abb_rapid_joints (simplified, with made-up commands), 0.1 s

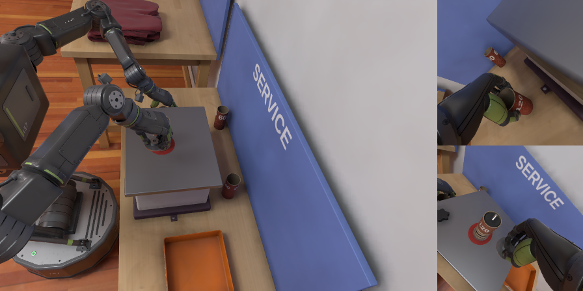R joints 123 45 -99 112 -90 69 -131, 469 -121 343, 1 0 -100, 93 36 1, 17, tips 15 31 124, 22 64 126, 4 63 125, -12 57 122, -28 60 109. L joints 94 56 -112 116 -134 59 -103, 490 225 91, -1 1 -100, -100 0 1, 47, tips 15 -17 124, 21 -79 125, 4 -79 125, -13 -73 122, -28 -75 109. Torso joints 276. Base. Camera 506 -619 957, 19 60 -77, 98 -11 16
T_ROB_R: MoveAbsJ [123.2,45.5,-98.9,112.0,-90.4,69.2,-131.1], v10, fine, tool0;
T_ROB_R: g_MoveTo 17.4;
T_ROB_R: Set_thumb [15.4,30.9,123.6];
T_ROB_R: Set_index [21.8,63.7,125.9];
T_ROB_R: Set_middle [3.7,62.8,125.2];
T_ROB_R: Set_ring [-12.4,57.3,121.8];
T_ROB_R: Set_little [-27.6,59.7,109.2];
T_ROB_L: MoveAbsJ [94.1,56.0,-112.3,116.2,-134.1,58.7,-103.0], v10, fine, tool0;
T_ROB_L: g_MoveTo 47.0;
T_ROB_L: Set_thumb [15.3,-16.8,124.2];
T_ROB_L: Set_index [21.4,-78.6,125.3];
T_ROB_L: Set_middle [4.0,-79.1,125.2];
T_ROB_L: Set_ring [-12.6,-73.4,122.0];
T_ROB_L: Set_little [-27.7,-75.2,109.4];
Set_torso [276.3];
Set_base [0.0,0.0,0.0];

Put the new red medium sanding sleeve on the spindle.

T_ROB_R: MoveAbsJ [119.8,50.6,-101.1,118.8,-96.0,66.9,-128.4], v300, fine, tool0;
T_ROB_R: g_MoveTo 2.9;
T_ROB_R: Set_thumb [17.0,46.0,118.8];
T_ROB_R: Set_index [20.1,53.4,122.6];
T_ROB_R: Set_middle [4.0,59.0,123.8];
T_ROB_R: Set_ring [-12.4,57.9,121.8];
T_ROB_R: Set_little [-27.5,59.4,109.2];
T_ROB_L: MoveAbsJ [94.1,55.9,-112.3,116.2,-134.0,58.7,-103.0], v10, fine, tool0;
T_ROB_L: g_MoveTo 32.3;
T_ROB_L: Set_thumb [16.3,-34.0,121.2];
T_ROB_L: Set_index [21.1,-69.5,124.4];
T_ROB_L: Set_middle [4.3,-72.0,124.0];
T_ROB_L: Set_ring [-12.6,-73.7,122.0];
T_ROB_L: Set_little [-27.6,-75.5,109.4];
Set_base [-0.1,0.1,0.0];
